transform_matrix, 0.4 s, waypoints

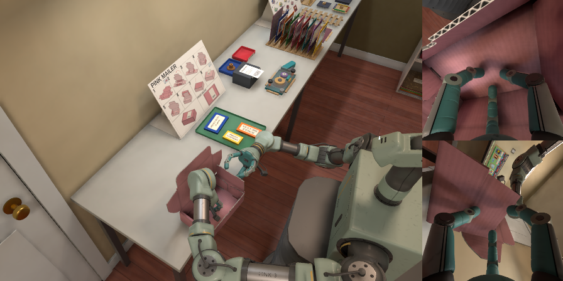R 463 -116 110, 26 96 9, -3 -9 100, 57, tips 0 -34 147, 32 19 147, -32 18 146. L 518 20 19, -2 -14 -99, 17 98 -14, 33, tips 0 23 145, 22 -13 147, -22 -13 147. Base. Camera 270 568 1105, 26 -61 -75, -92 -39 0
right matrix: -0.965 -0.026 0.259 0.463 0.261 -0.087 0.962 -0.116 -0.003 0.996 0.090 0.110; gripper: 0.057; thumb: 0.000 -0.034 0.147; index: 0.032 0.019 0.147; middle: -0.032 0.018 0.146
left matrix: -0.986 0.168 -0.018 0.518 0.169 0.976 -0.137 0.020 -0.006 -0.138 -0.990 0.019; gripper: 0.033; thumb: 0.000 0.023 0.145; index: 0.022 -0.013 0.147; middle: -0.022 -0.013 0.147
base: 0.000 0.000 0.000

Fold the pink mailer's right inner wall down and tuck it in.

right matrix: -0.965 0.021 0.260 0.468 0.260 0.080 0.962 -0.110 -0.001 0.997 -0.083 0.099; gripper: 0.020; thumb: 0.000 -0.015 0.141; index: 0.010 0.006 0.138; middle: -0.010 0.006 0.138
left matrix: -0.984 0.173 -0.031 0.517 0.176 0.971 -0.163 0.019 0.002 -0.166 -0.986 -0.002; gripper: 0.044; thumb: 0.000 0.039 0.151; middle: -0.022 -0.013 0.146
